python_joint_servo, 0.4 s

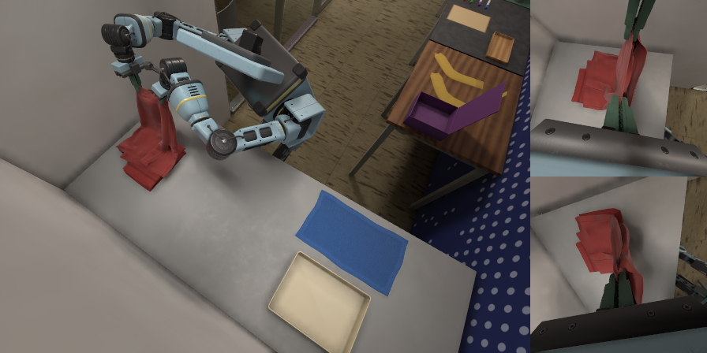R joints 135 50 -77 91 -74 100 -68, 538 -267 1113, 12 22 -97, -90 -39 -20, 3. L joints 128 -1 -66 88 77 -92 18, 481 -140 1123, 36 -36 -86, -90 -38 -22, 4. Torso joints 380. Base. Camera 547 675 1907, -27 -33 -90, -83 56 4
right.servo_j([2.351, 0.871, -1.343, 1.589, -1.296, 1.750, -1.187])
right.gripper.move(0.003)
left.servo_j([2.235, -0.026, -1.155, 1.544, 1.340, -1.605, 0.319])
left.gripper.move(0.004)
torso.move(0.380)
base.move(0.000, 0.000, 0.000)

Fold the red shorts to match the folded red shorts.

right.servo_j([2.286, 0.900, -1.358, 1.661, -1.317, 1.711, -1.163])
right.gripper.move(0.004)
left.servo_j([2.159, -0.002, -1.185, 1.615, 1.311, -1.579, 0.360])
left.gripper.move(0.000)
